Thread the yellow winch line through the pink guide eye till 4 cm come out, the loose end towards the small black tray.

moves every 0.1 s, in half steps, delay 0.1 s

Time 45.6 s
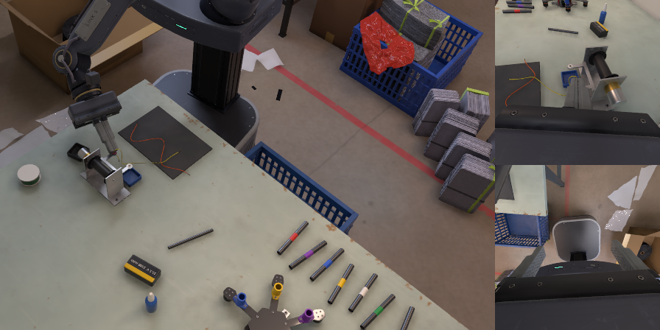C552 R441715542500600500414500552110e420626611 L454755446549547427417500444000e466673529

hold
hold
hold
hold
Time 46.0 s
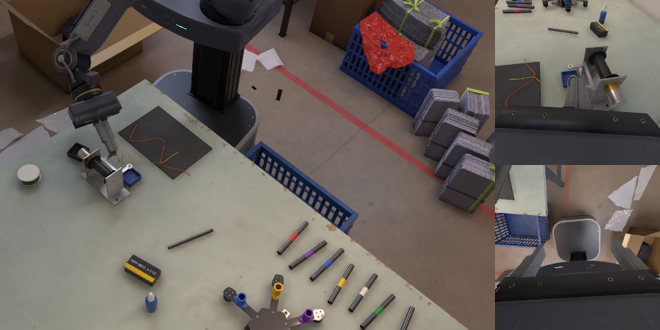C552 R441715542500600500414500552110e420626611 L454755446549547427417500444000e466673529

hold
hold
hold
hold
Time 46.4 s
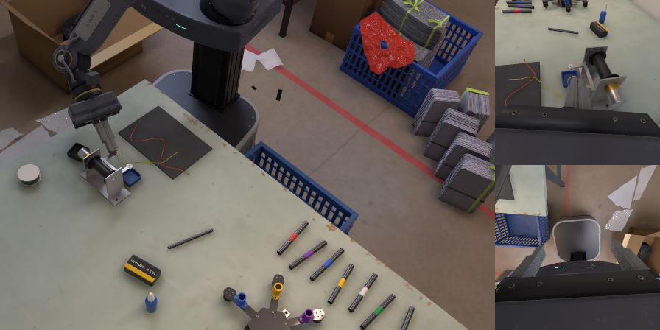C552 R441715542500600500414500552110e420626611 L454755446549547427417500444000e466673529

hold
hold
hold
hold
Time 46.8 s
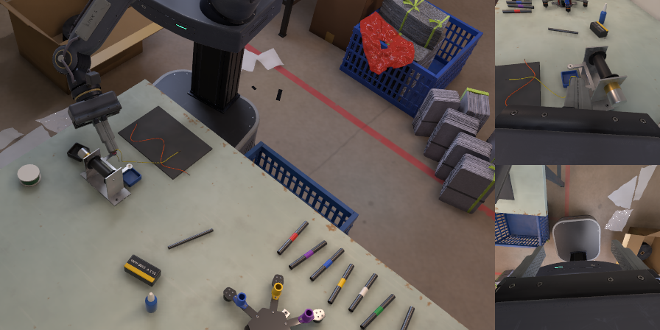C552 R441715542500600500414500552110e420626611 L454755446549547427417500444000e466673529

hold
hold
hold
hold
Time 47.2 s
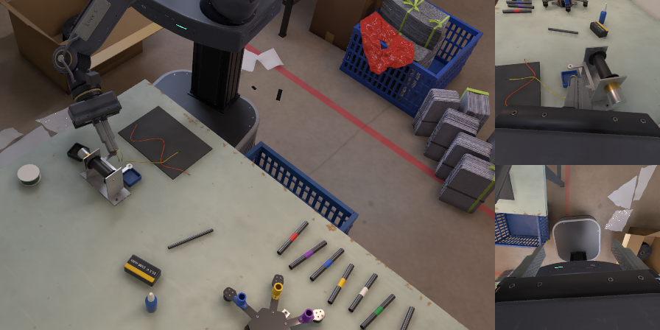C552 R441715542500600500414500552110e420626611 L454755446549547427417500444000e466673529

hold
hold
hold
hold
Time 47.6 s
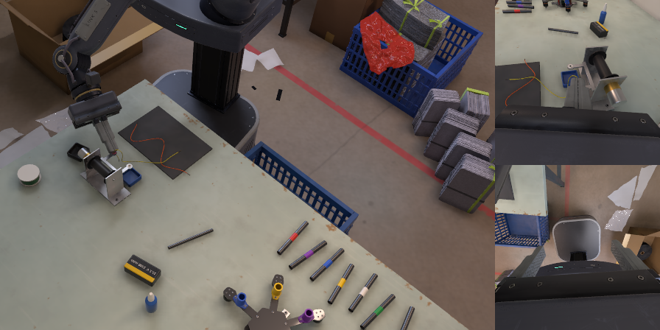C552 R441715542500600500414500552110e420626611 L454755446549547427417500444000e466673529

hold
hold
hold
hold
